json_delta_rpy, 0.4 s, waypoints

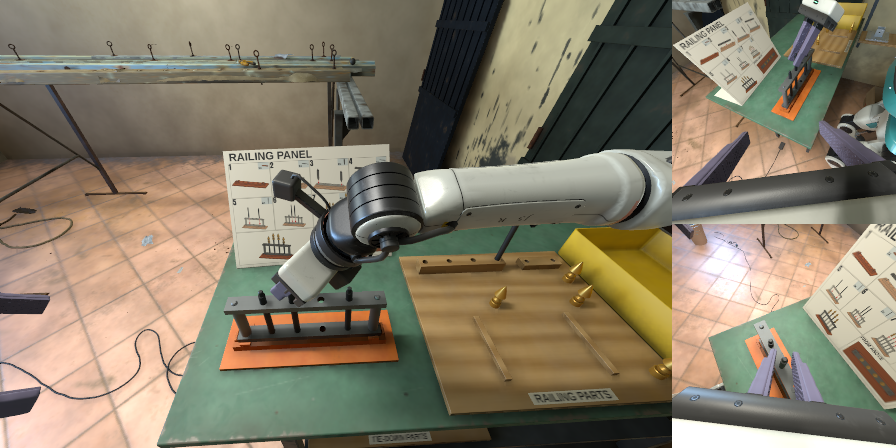R 430 78 179, 31 47 -82, 84 -55 0, 28. L 303 351 231, 43 -56 -71, -80 -61 0, 128. Base. Camera 156 -1 525, 78 -1 -63, -1 -100 0

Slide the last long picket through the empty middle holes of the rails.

{"right": {"position": {"x": -5.2, "y": -20.8, "z": 43.2}, "rotation": {"roll": 0.0, "pitch": 0.0, "yaw": -1.0}}, "left": {"position": {"x": 0.2, "y": 0.1, "z": -0.1}}}
